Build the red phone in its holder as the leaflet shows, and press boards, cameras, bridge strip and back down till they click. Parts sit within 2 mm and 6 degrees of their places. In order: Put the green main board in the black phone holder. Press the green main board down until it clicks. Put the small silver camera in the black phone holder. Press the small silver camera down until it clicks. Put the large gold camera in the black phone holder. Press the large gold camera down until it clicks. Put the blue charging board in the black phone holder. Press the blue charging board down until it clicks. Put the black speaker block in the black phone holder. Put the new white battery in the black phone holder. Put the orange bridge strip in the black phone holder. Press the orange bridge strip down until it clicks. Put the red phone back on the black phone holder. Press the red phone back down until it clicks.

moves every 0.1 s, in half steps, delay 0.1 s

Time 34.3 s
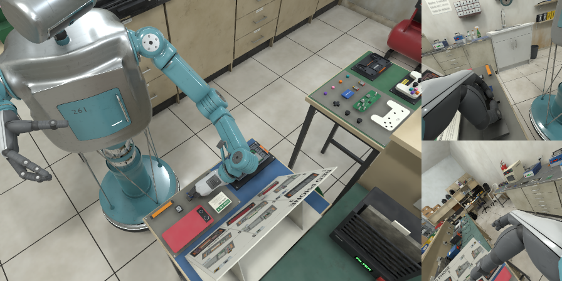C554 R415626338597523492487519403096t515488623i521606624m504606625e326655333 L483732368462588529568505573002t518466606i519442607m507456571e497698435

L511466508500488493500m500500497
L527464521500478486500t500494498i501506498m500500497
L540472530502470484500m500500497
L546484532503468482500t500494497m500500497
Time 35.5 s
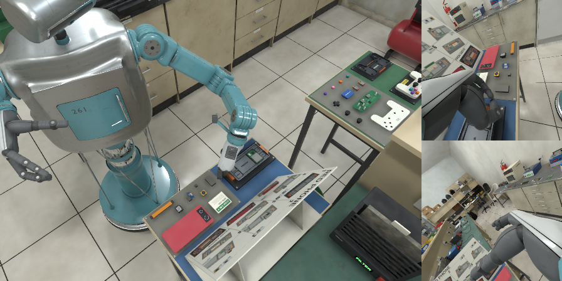C554 R415626338597523492487519403096t515488623i521606624m504606625e326655333 L505724382482597515516488598003t518466607i518443608m507456563e504695464

L538500526502468480500
L538500526502468480500
L538500526501468481500
L538500526501468481500
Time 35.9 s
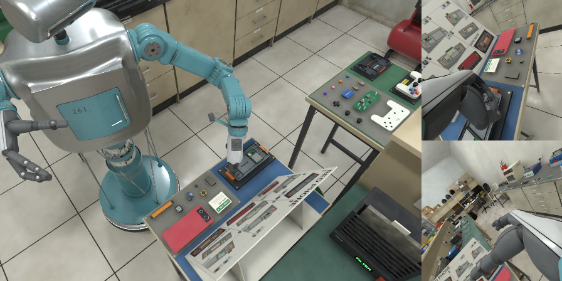C554 R415626338597523492487519403096t515488623i521606624m504606625e326655333 L514724388493599513490486599003t518466607i518443608m507455562e504693473

L539500528502466480500
L541502529502466480500e489508519
L541502529502468480500
L543502530502468480500
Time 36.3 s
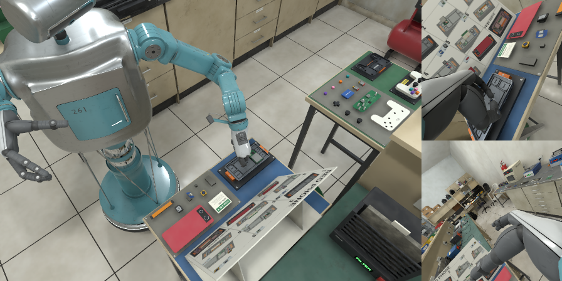C554 R415626338597523492487519403096t515488623i521606624m504606625e326655333 L523724394504599513464489593003t518466607i518443608m507455562e502693478

L545504529501468481500
L549506532501468481500
L546508532502474484500
L538508526502484490500
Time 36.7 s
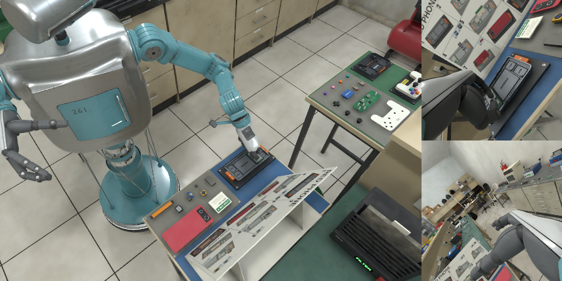C554 R415626338597523492487519403096t515488623i521606624m504606625e326655333 L533725400514598516442495581003t518466607i518443608m507455562e500694481

L527506517502492494500
hold
L503500502
hold
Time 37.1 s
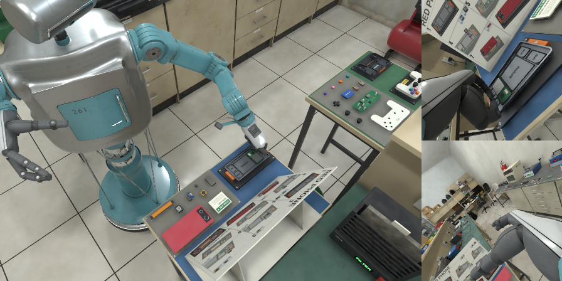C554 R415626338597523492487519403096t515488623i521606624m504606625e326655333 L539726404518597518436497576003t518466607i518443608m507455562e499694483

hold
L498506499500498500500
L498510499
L500510500498498499500
L499508502
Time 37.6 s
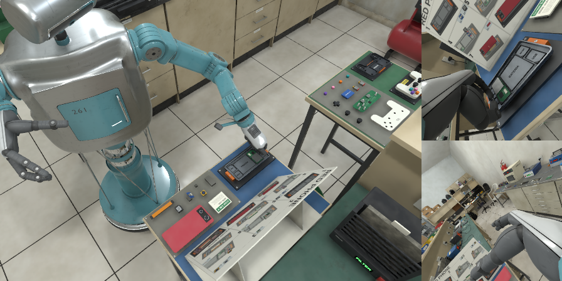C554 R415626338597523492487519403096t515488623i521606624m504606625e326655333 L539727404518597519435497576003t518466607i518443608m507455562e498695483

L499506502500500500500
hold
hold
Lt500495498i501505498
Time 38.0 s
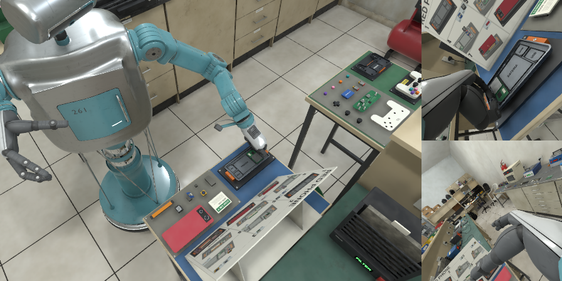C554 R415626338597523492487519403096t515488623i521606624m504606625e326655333 L539728404518597518435498576003t518466606i518442608m507455562e498695483

Lt500498499i500502499
Lt500501500i500499500
Lt500502500
Lt500503500i500498500
Lt500503500i500497500
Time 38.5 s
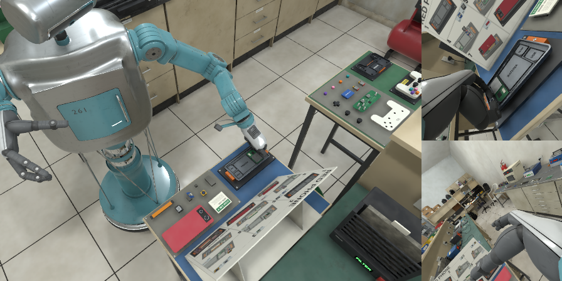C554 R415626338597523492487519403096t515488623i521606624m504606625e326655333 L539728404518597518435498576004t518467606i518442608m507455562e498695483

hold
Li499498500
L500500500t500502501
L500494500
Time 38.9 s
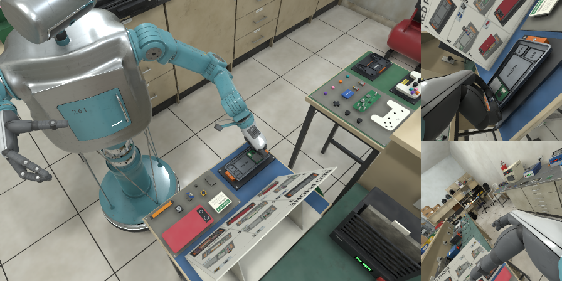C554 R415626338597523492487519403096t515488623i521606624m504606625e326655333 L539728404518597519435498576007t518469606i518439608m507455562e498695483

L502488501t500502501
L501484508t500500501i500499500m500501502
L500486517t500498500m500501506
L501492516m500500507
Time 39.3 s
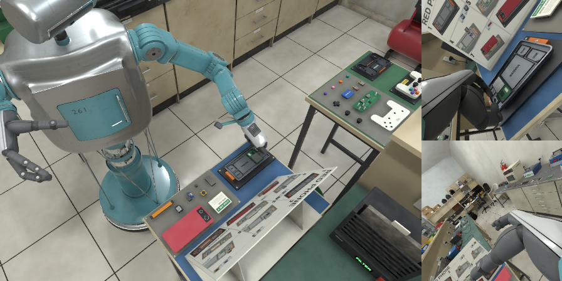C554 R415626338597523492487519403096t515488623i521606624m504606625e326655333 L539726406518597518435498576008t518470607i518438608m507456564e498695484

Lm500500506
Lm500500506
hold
Lt500498500i500503500m500500503
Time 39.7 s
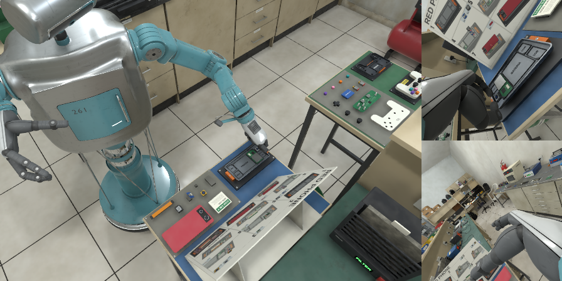C554 R415626338597523492487519403096t515488623i521606624m504606625e326655333 L539725407518597518435498576007t518468607i518438608m507457572e498694485

L501502496497500498500t500495500i501505500
L502504494495500497500i501505500
L503504492495500497500i501505500
L503504492496500495500i500505500
